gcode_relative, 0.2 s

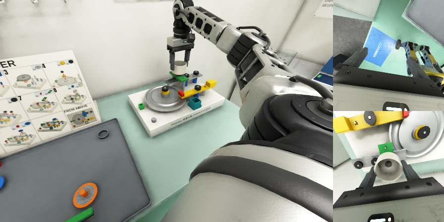R 459 -540 171, 0 1 -100, 26 97 0, 68. L 215 440 197, 0 0 -100, 0 -100 0, 110. Base. Head -47 42. Camera 97 -61 422, 51 -55 -67, -73 -68 0

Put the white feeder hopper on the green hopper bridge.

T1 G91 G1 X-0.1 Y-0.2 Z-4.6 A0.0 B0.0 C0.0 S55.7
